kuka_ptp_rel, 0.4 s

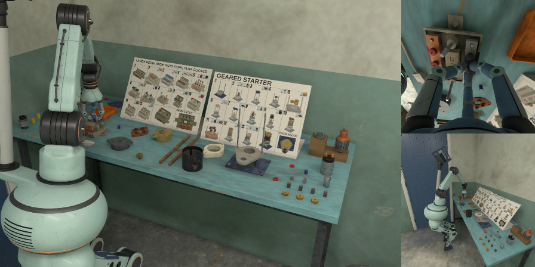R joints -30 19 109 -7 43 58, 371 225 51, -2 0 -100, 92 -40 -2, 8, tips 0 -11 146, 10 6 146, -11 6 146. Torso joints 181. Base. Camera -902 -898 783, 81 38 -44, 43 -90 1

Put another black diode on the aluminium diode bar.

PTP_REL {A1 -0.42, A2 0.00, A3 0.19, A4 -0.75, A5 -0.46, A6 0.95}
GRIP(0.0)
